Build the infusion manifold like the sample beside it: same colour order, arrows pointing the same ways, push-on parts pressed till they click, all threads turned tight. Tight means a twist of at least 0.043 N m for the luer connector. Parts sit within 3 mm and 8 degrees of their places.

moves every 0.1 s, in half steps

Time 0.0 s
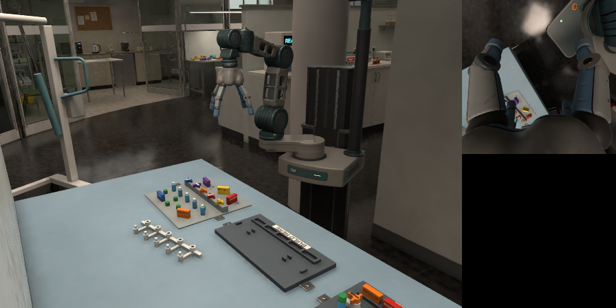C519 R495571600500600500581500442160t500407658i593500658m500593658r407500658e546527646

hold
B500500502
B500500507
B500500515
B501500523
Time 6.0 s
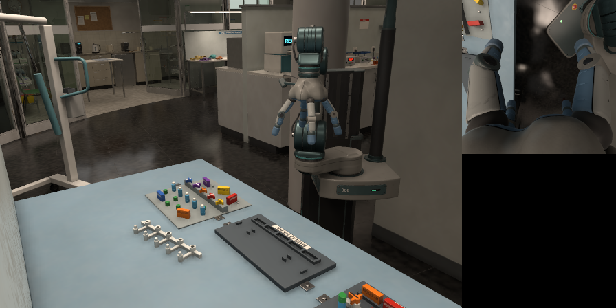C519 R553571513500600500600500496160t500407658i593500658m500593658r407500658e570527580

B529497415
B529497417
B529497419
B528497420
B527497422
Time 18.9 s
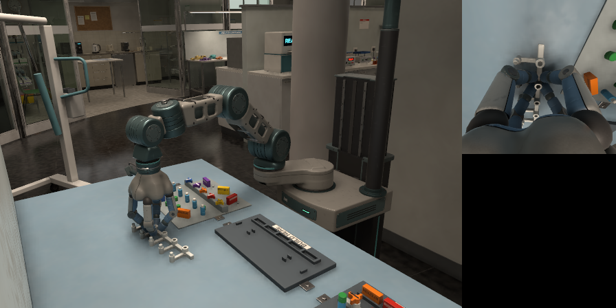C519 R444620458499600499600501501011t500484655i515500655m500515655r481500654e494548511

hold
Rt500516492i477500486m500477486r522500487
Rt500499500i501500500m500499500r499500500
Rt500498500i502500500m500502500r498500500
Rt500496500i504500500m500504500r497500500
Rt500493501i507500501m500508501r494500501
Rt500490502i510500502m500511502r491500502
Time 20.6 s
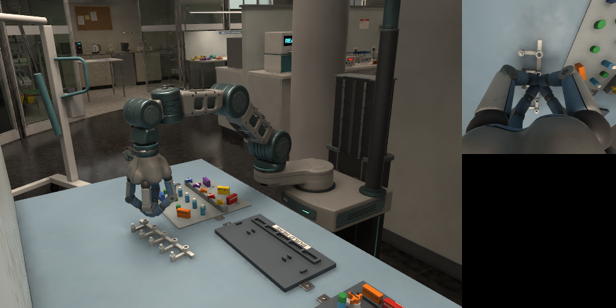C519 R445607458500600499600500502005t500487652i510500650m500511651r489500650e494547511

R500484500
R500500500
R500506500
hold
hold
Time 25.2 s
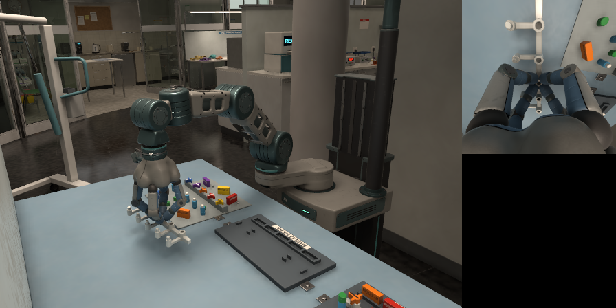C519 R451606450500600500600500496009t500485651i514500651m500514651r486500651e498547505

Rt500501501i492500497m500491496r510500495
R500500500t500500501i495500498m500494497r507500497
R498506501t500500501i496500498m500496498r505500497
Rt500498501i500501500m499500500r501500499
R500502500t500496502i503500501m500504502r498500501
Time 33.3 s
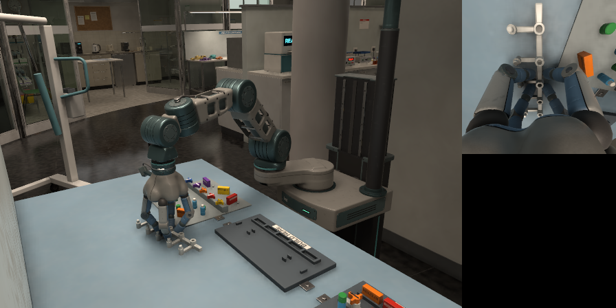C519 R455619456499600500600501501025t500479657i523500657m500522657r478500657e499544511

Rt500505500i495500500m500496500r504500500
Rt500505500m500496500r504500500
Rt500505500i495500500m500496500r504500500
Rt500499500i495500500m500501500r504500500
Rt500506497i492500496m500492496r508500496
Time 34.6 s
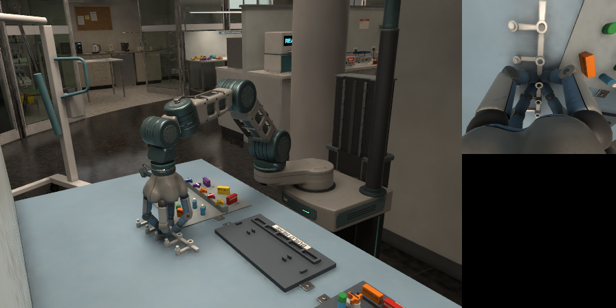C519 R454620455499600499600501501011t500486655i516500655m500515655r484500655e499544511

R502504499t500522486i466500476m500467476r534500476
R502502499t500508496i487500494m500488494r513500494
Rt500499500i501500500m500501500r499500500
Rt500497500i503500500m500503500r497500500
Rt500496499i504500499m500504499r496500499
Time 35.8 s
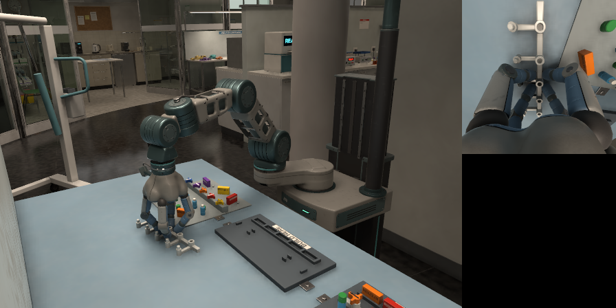C519 R455618455500600500600500499023t500480656i522500656m500522656r478500656e500543511

Rt500501502i499500502m500499502r501500502
hold
Rt500503501i497500501m500498501r502500501
Rt500505500i496500500m500496500r504500500
Rt500505500i495500500m500495500r505500500
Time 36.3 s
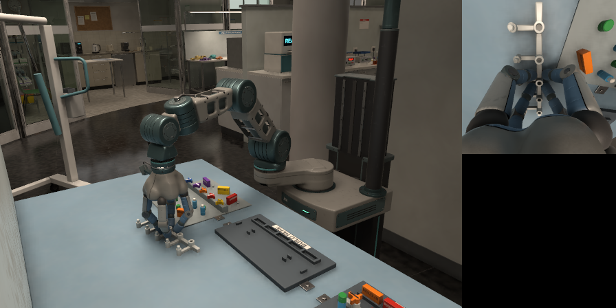C519 R455618455500600500600500498018t500482658i520500657m500520657r480500657e500543511

Rt500506500i495500500m500495500
Rt500500499i500500499m500501500r505500500
Rt500499499i501500499r505500500
Rt500509496i489500495m500488495r509500496
Rt500521489i471500483m500470483r526500483
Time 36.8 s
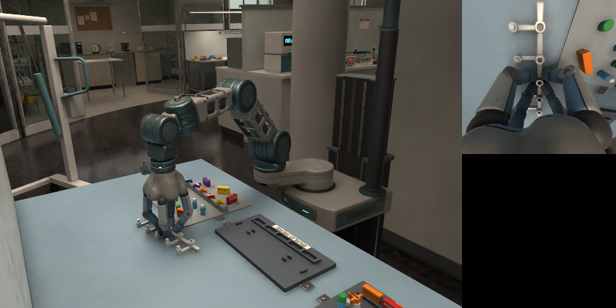C519 R455618455500600500600500498014t500485657i518500657m500518657r485500658e500543511

Rt500526484i463500475m500463474r534500473
Rt500525484i465500475m500463473r535500472
Rt500526483i464500473m500461470r536500471
Rt500527482i462500470m500459467r537500469
Rt500529479i458500465m500456462r541500464
Rt500530477i457500463m500455460r542500462
R500498500t500530478
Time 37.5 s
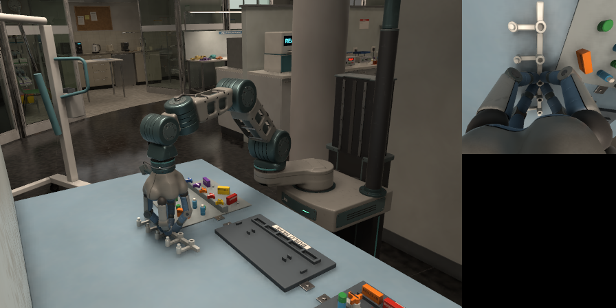C519 R455618455500600500600500498008t500489656i514500656m500515657r487500656e500543511

R500490500
R500476500
R500462500
R509450495500502500500
R528442489
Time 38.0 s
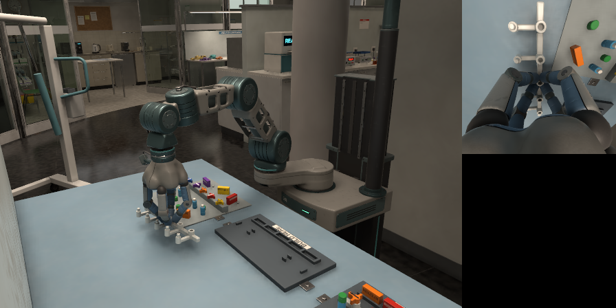C519 R456609455500600500600500497008t500489656i514500656m500515657r488500656e501542511

R557448481500504500500
R585468472500508500500
R605486466500510500500m499454459r541501463
R612496464500510500500
R612498464500510500500
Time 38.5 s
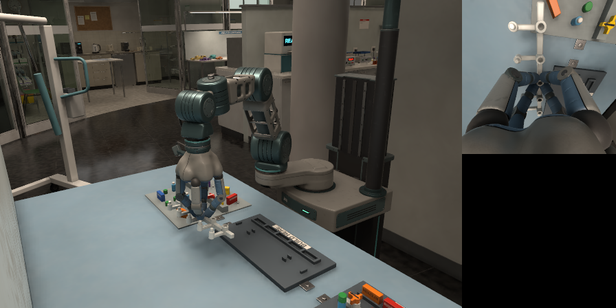C519 R480603447499600500599501490008t500489656i514500656m500515657r488500656e512536511

R612500464501512498500
R610500462501512498500
R610500464499510498500
R603502467500508500500i457501463m499454459r541501463
R592506472500506500500i457501463m499454459r541501463
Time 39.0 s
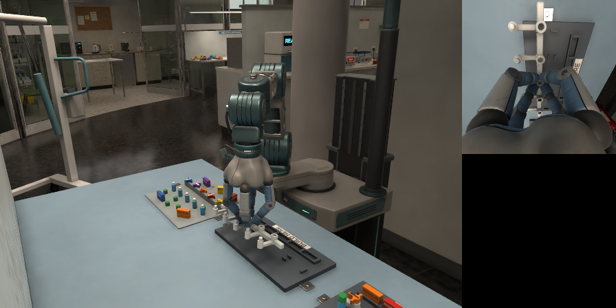C519 R508604438499600500598501481008t500489656i514500656m500515657r488500656e524533508

R568512477500504500500i457501463m499454459r541501464
R543516485t499530478i457501463m499454459r541501464
R523516493t499530478i457501463m498454459r541501464
R510514497499500498500t499530478i457501463m498454459r541501464
R502508499t499530478i457501463m498454459r541501464
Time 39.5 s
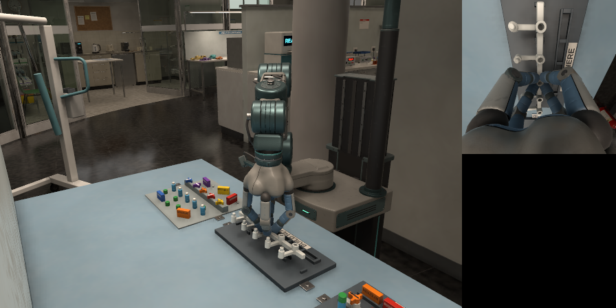C519 R517607435500600500598500479008t500489656i514500656m500515657r488500656e527533506

Rt499530478i457501463m498454459r541501464
Rt499530478i457501463m498454458r541501464
Rt499530478i457501463m498454458r541501464
Rt499530478i457501463m498454458r541501464
Rt499530478i457501463m498454458r541501464
Rt499530478i457501463m498454458r541501464
R500504500t499530478i457501463m498454458r541501464
R501516502t499530478i457501463m498454458r541501464
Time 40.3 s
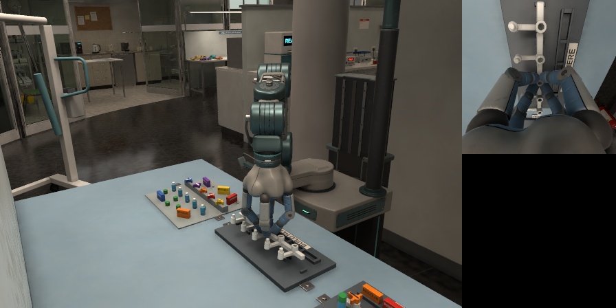C519 R517608435500600500598500479008t500489656i514500656m500515657r488500656e527533506

R499530504t499530478i457501463m498454458r541501464
R499528502t499530478i457501463m498454458r541501464
R500518500t499530478i457501463m498454457r541501464
R500512500t499530478i457501463m498454457r541501464
R501510502t499530478i457501463m498454457r541501464
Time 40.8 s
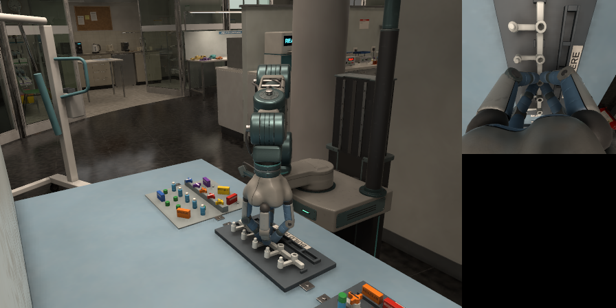C519 R517614435500600500598500479008t500489656i514500656m500515657r488500656e527534505

Rt499530478i457501463m498454457r541501464
Rt499530478i457501464m498455459r541501464
Rt499530478i458501464m498455459r541501464
Rt499530478i458501464m498455459r541501464
Rt499530478i458501464m498455459r541501464
Rt499530478i458501464m498455459r541501464
Rt499530478i458501464m498455459r541501464
R500506500t499530478i458501464m497455458r541501464
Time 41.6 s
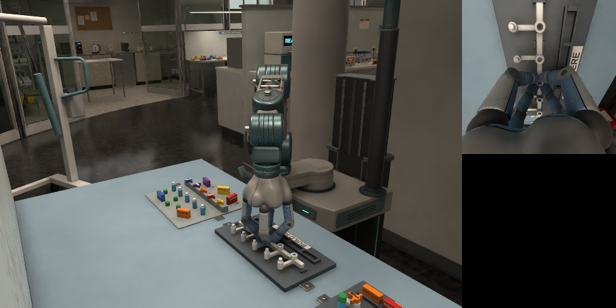C519 R517614435501600500598499479008t500488656i514500656m500515656r487500656e526534505

R500514500t499530478i458501464m497455458r541501464
R500520500t499530478i458501464m497454458r541501464
R501524502t499530478i458501464m497454458r542501463
R502526501t500531477i457500463m500456461r542500462
R502526499
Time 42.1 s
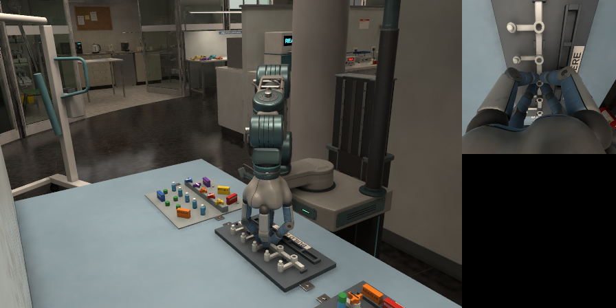C519 R517615435500600499598500478008t500488656i514500655m500515656r487500656e526534505

hold
hold
R501532502
R501540502
R501542502
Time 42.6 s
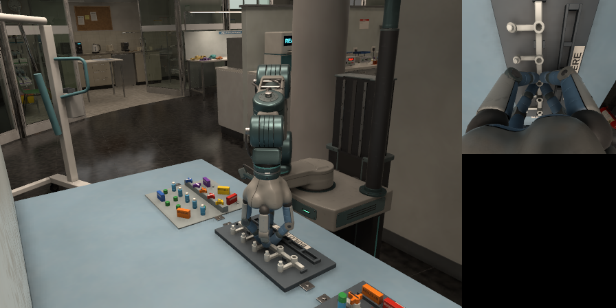C519 R517615435500600499598500478008t500488656i514500655m500515656r487500656e526534505

R500540500
R500530500
R501518502
R501508502
R501498502
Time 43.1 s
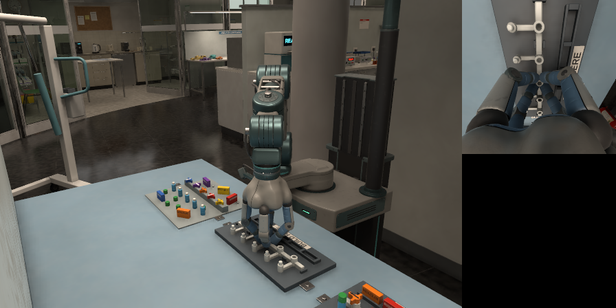C519 R516615435501600500598499479008t500488656i514500656m500515656r487500656e526534505

R501496502
hold
R502496501
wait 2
Rt500517490i475500484m500474484r524500484
Rt500501500i501500500m500501500r501500500
Rt500498500i502500500m500502500r498500500
Rt500496499i504500500m500504499r496500499
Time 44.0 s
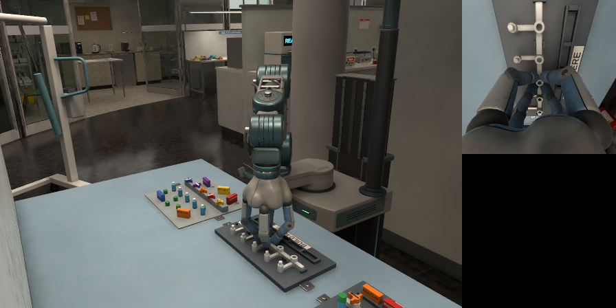C519 R516615435500600500598500479012t500486657i516500656m500517657r485500657e527534505

Rt500488499i511500500m500510499r490500499
Rt500486500i513500501m500512500r487500500
Rt500490501i508500501m500507501r491500501
Rt500497501i503500501
R498496501t500500501
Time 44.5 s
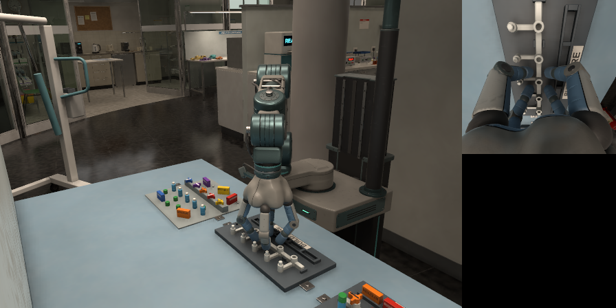C519 R517614435500600500598500479036t500472657i527500657m500528657r473500657e527533505

R498488501
R498476501
R500460500500502500500
R487450512500506500500t500505500i496500500m500496500r505500500
R466446533500512500500
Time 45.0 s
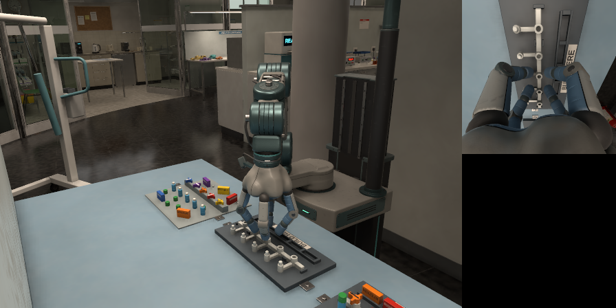C519 R516607436500600500597500478034t500474658i526500657m500527657r473500657e527532507

R444454557500520500500t500502500i499500500m500498500r502500500
R429472574502528499500t500507497i490500496m500490496r510500496
R418490581502534499500t500501500i499500500m500499500r501500500
R416498586500536500500t500506498i491500497m500492497r509500497
R416500586500536500500t500510496i486500493m500486493r515500493
